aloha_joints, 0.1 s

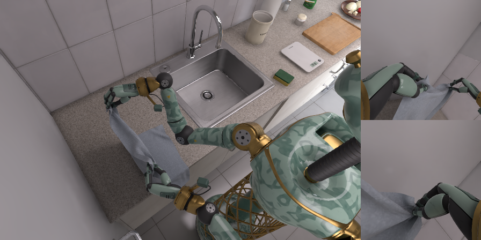R joints 38 39 -117 101 37 90 147, 361 -548 1241, 62 -26 -74, 68 -29 68, 0, tips 12 31 105, 17 41 105, 4 39 106. L joints 97 -12 79 81 -6 23 10, 360 -292 1247, -26 -95 -14, -96 27 -6, 0, tips 14 -40 102, 19 -45 106, 4 -31 101. Torso joints 829. Camera 453 -81 1867, -35 -39 -85, -80 60 5
[1.697, -0.201, 1.384, 1.406, -0.109, 0.403, 0.183, 0.00, 0.014, -0.040, 0.102, 0.019, -0.045, 0.106, 0.004, -0.031, 0.101, 0.664, 0.680, -2.051, 1.765, 0.649, 1.573, 2.572, 0.00, 0.012, 0.031, 0.105, 0.017, 0.041, 0.105, 0.004, 0.039, 0.106, 0.829]

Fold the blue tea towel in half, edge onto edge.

[1.620, -0.229, 1.348, 1.305, -0.183, 0.415, 0.162, 0.00, 0.018, -0.070, 0.082, 0.014, -0.016, 0.089, 0.005, -0.026, 0.097, 0.659, 0.601, -2.111, 1.734, 0.558, 1.480, 2.567, 0.00, 0.014, 0.046, 0.101, 0.016, 0.031, 0.101, 0.004, 0.035, 0.104, 0.829]
